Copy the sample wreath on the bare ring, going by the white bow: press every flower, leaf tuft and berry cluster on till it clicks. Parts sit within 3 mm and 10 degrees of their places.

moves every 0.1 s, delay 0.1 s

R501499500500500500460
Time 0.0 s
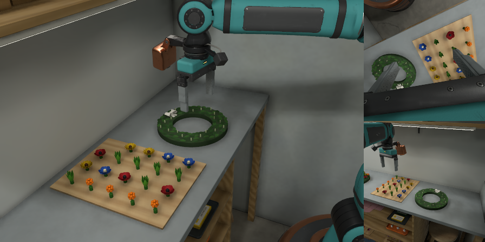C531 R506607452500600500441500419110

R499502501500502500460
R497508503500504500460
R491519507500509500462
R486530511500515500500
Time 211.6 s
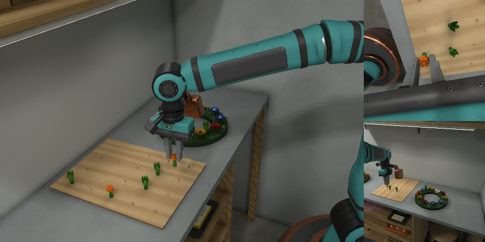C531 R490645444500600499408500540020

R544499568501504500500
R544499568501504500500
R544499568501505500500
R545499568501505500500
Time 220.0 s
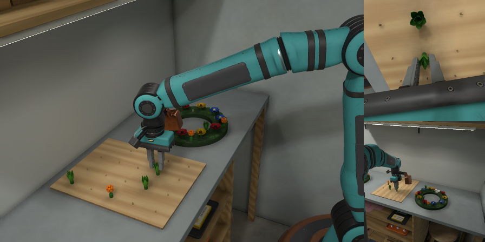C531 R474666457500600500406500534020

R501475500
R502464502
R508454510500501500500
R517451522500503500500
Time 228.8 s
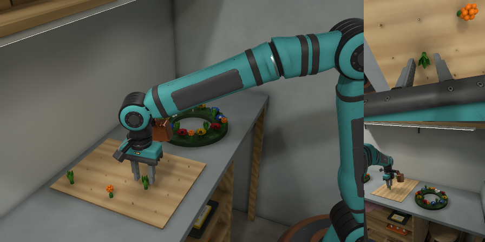C531 R466665440500600500406500534038

R501499500500499500462
hold
hold
hold
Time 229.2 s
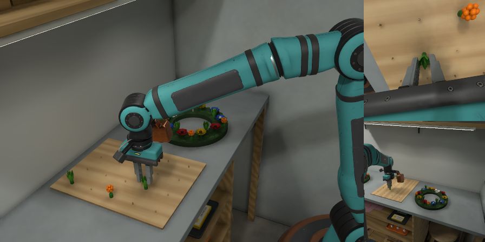C531 R466666440500600500406500533020

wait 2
R502494500
R502487500
R502475500
R502465502
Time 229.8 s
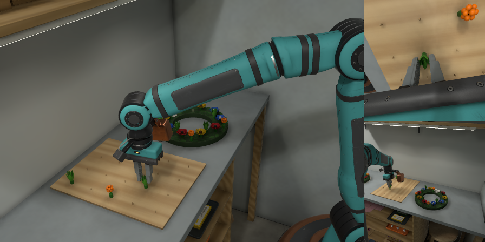C531 R466663440500600500406500533020

R506455510500501500500
R513451522500502500500
R523457538500503500500
R531468551500504500500
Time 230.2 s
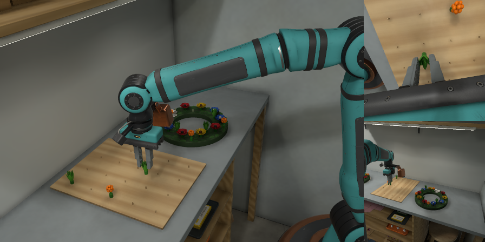C531 R467651444500600500406500534020

R536482561500504500500
R538490565501504500500
R539495567501504500500
R540497568501504500500
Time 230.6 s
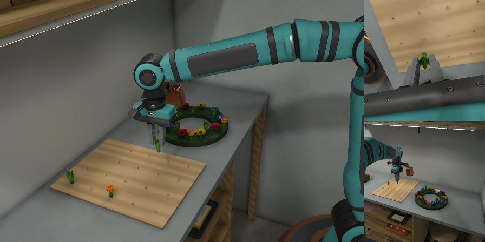C531 R477645463500600499408500538020

R540498569501504500500
R540500569501504499500
R540499569501504499500
R540499569501504499500
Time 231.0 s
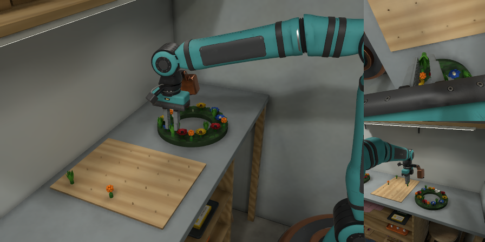C531 R487645484500600499409500542020

R540499569501504500500
R540500569501504500500
R540500569501504500500
R540500569501504500500
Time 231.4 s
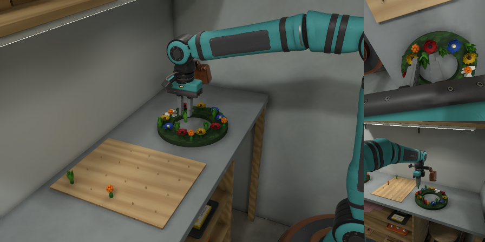C531 R499645508500600499411500546020

R540500569501504500500
R540501568501504499500
R540502568501504499500
R540504568501504499500
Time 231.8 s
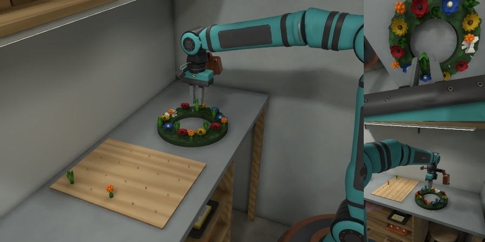C531 R510646530500600499413500550020

R538507565
R535510561501503500500
R528511549501503500500
R521508536
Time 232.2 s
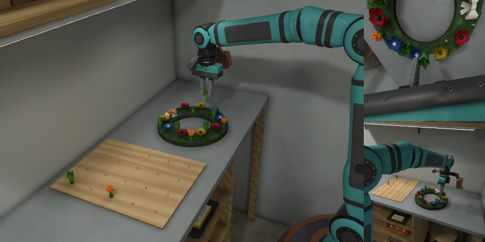C531 R520648549500600499415500553020

R513505521
R507502511
hold
hold
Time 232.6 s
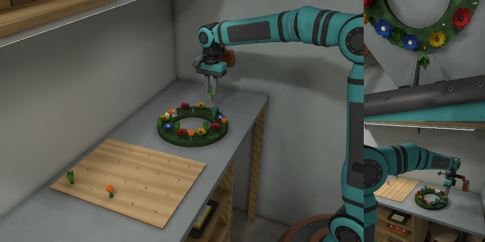C531 R523650555500600500416500554020

hold
hold
R500505499
R499512499
R499520499
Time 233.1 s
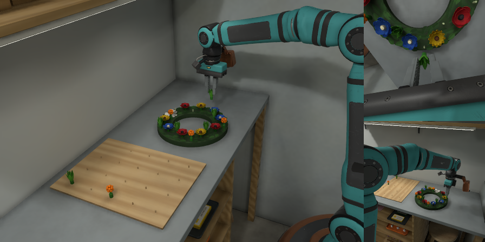C531 R523651555500600500416500554020

R499524499
R500522498
R500517498
R500515499
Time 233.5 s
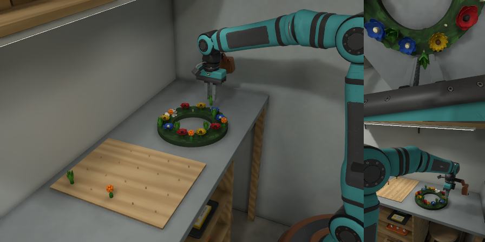C531 R522658555500600500416500554020

R500515499
R500517499
R500516499
hold
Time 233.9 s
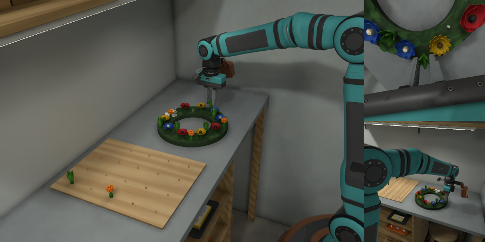C531 R522662555500600500416500554020

R500508499
R500504499
R500500499
R500499499
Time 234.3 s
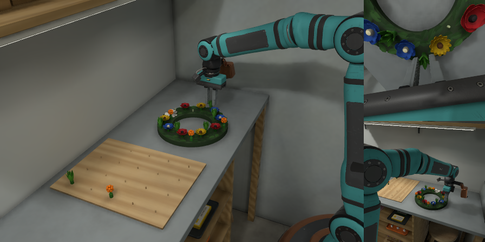C531 R522662555500600500416500554020

hold
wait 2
R500499499500500500512
hold
hold
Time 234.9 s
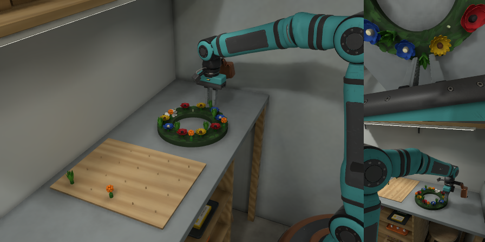C531 R522662555500600500416500554030

hold
R501494499
R501488500
R496479494
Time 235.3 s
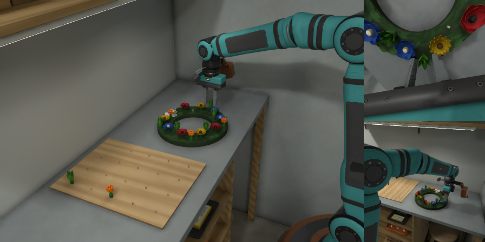C531 R522662555500600500416500554032

R489473483
R478473469500499500500
R468478455500498500500
R461486446500497500500
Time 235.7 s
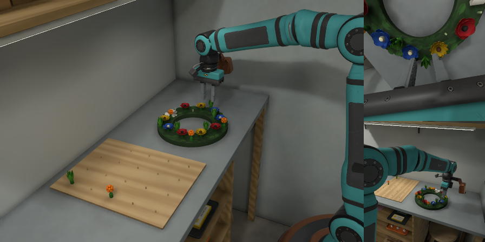C531 R519655550500600500416500554032

R457492441500497500500
R456496440500496500506
R456498439
R456499439499496500500
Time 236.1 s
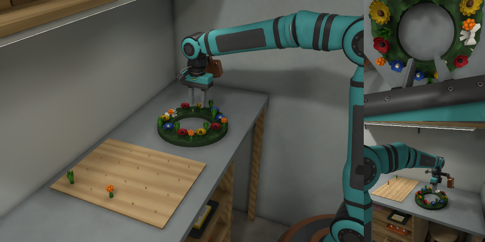C531 R507652532500600501414500551038

R456499438
R456499438499496501500
R456499438499496501500
R456499438499496501500
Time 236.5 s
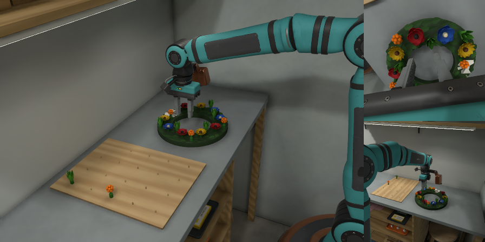C531 R492652510500600500412500547038

R455499438
R455499438499497500500
R455499439500497500500
R456500439500496500500
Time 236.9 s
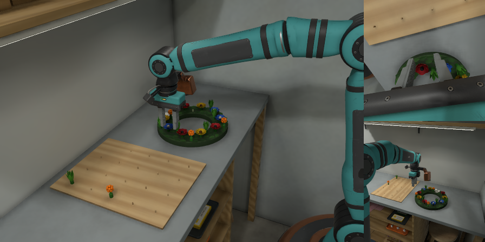C531 R481652493500600500411500545038

R456499439500496501500
R456499439499496501500
R455500439499496501500
R455500439
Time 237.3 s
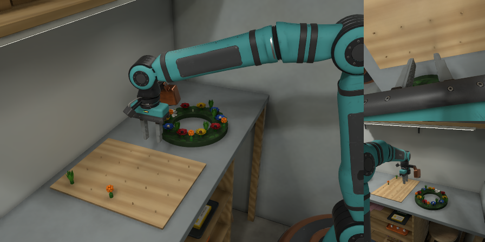C531 R467652471500600501409500540038

R455501439499497500500
R456502439499496500500
R456504439499496500500
R458508441499496501500
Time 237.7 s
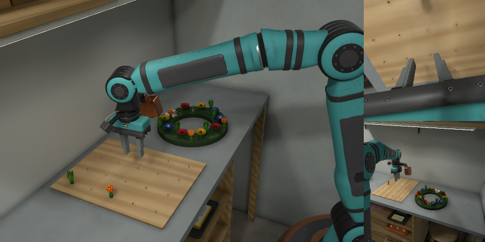C531 R455653454501600501407500538038

R460512444
R466513453499497501500
R474512463
R483508476
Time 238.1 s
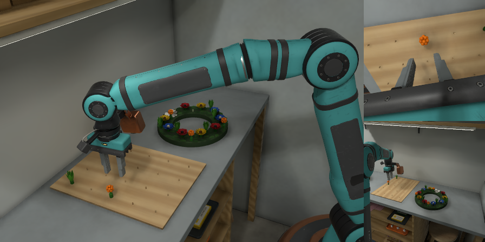C531 R443657436500600500406500534038

R491504486
hold
hold
hold
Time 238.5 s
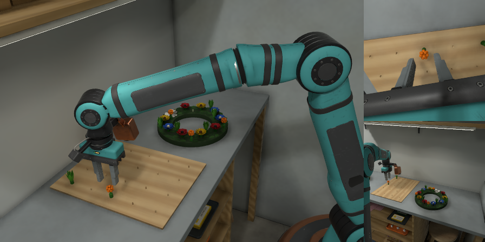C531 R441658432500600500406500534038

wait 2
R502503501
R502509501
R502515501
R502518501
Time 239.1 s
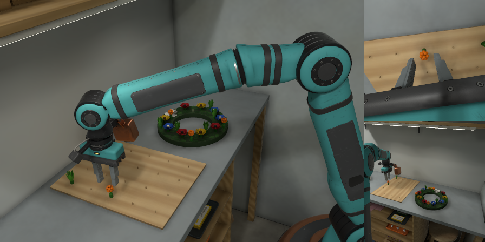C531 R441660432500600500406500534038

R502516500
R502512500
hold
hold
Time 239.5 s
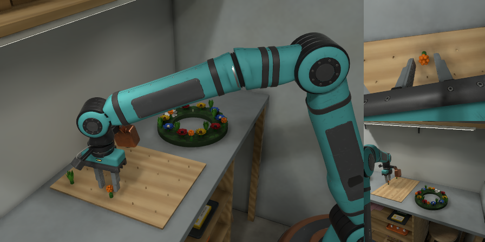C531 R441665432500600500406500534038

R501500500
R501499500501500500462
hold
hold
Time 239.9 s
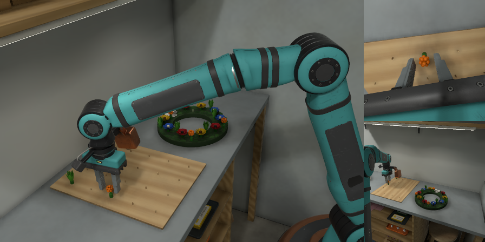C531 R441666432500600500406500534022

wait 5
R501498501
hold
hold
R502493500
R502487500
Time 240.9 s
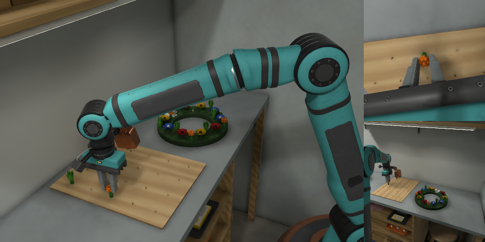C531 R441666433500600500406500534020

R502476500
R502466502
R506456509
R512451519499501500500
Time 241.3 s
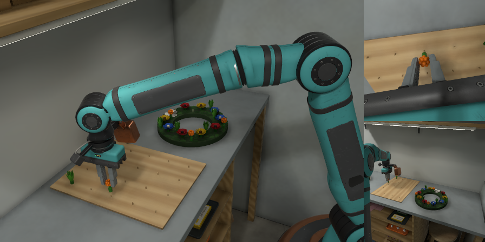C531 R442657433500600501406500534022

R522457534499502500500
R530467548500503500500
R536480558500504500500
R538489563500504500500
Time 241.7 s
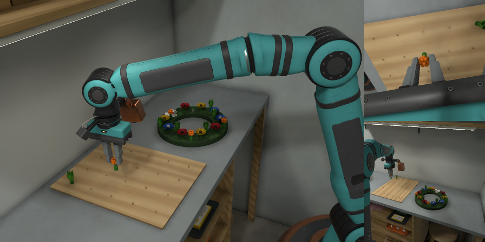C531 R447647443500600500407500536020

R540494565500504500500
R541497566
R541498566501503500500
R541499566501504500500
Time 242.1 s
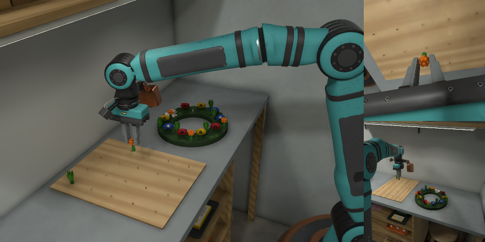C531 R458645464500600499408500539020

R540498566501504500500
R540499566501504500500
R541498566501504500500
R541499566
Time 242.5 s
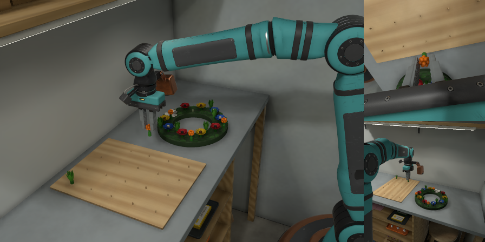C531 R470645487499600499410500543020

R541499566501504499500
R540499567
R541499566500504499500
R541499566500504500500
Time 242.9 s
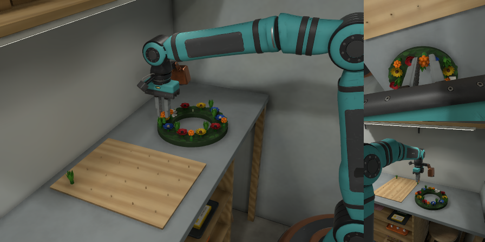C531 R479645506500600500411500546020

R541499566501504500500
R541500566501504500500
R540502566
R540504565501503500500
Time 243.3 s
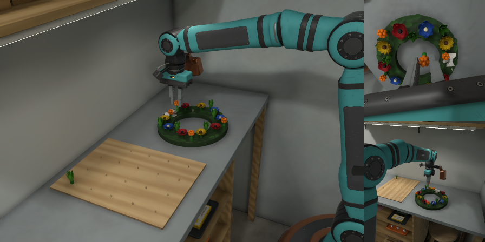C531 R490645526500600499413500550020

R538507563501503499500
R535509558501504499500
R528510547
R521508535
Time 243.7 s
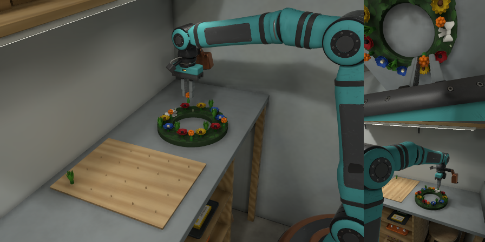C531 R500648546500600500415500553020

R513504520
hold
hold
hold
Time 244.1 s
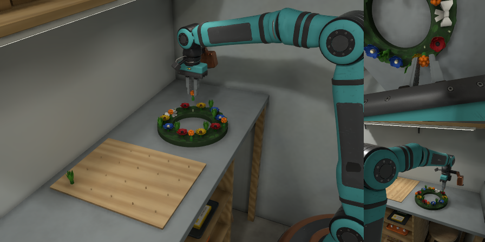C531 R504649553500600500416500554020

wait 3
R500499499
hold
R500500499
hold
hold
R500505498
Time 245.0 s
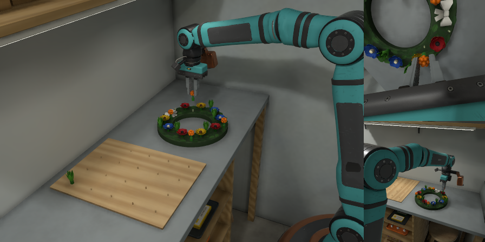C531 R504650553500600500416500554020

R499511498500501501500
R499519498
R499523498
R500522499500500500500
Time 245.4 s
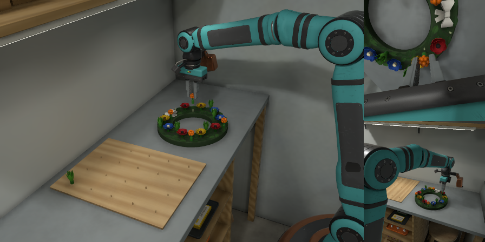C531 R504654553500600500416500554020

R500518499
R500515499
R501515499
R501516499
